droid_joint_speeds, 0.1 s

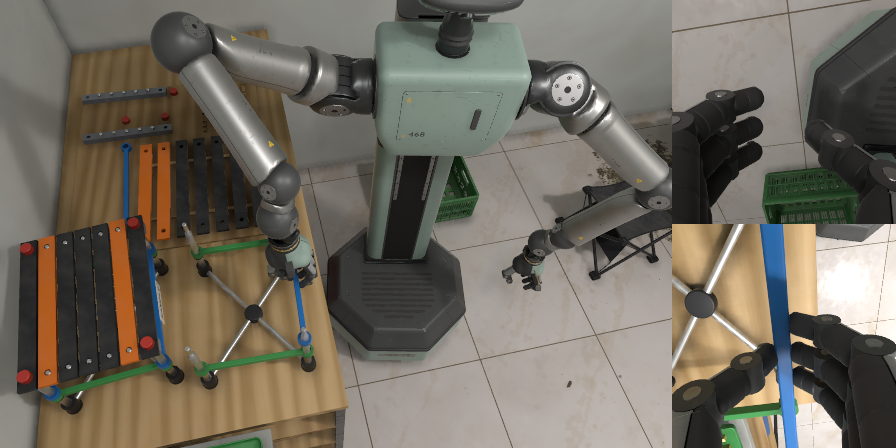R joints -24 132 16 132 -51 21 53, 394 -318 1023, -2 7 -100, -18 98 7, 5, tips 0 -12 144, 23 11 147, 0 11 146, -23 10 146. L joints 40 55 -132 95 -4 -31 -155, 154 355 534, 0 0 -100, 0 -100 0, 30, tips 0 25 145, 23 -23 146, 0 -23 146, -23 -23 146. Torso joints 755. Base. Camera 918 -222 2050, -54 -1 -84, -1 100 0

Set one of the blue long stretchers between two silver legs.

[-0.43, -0.02, -0.02, -0.04, 0.19, -0.37, -0.03, 1.00, 0.000, 0.000, 0.000, 0.000, 0.000, 0.000, 0.000, 0.000, 0.000, 0.000, 0.000, 0.000, 0.00, 0.00, 0.00, 0.00, 0.01, 0.00, 0.00, 0.76, 0.000, 0.000, 0.000, 0.000, 0.000, 0.000, 0.000, 0.000, 0.000, 0.000, 0.000, 0.000, 0.000, 0.000, 0.000, 0.00]
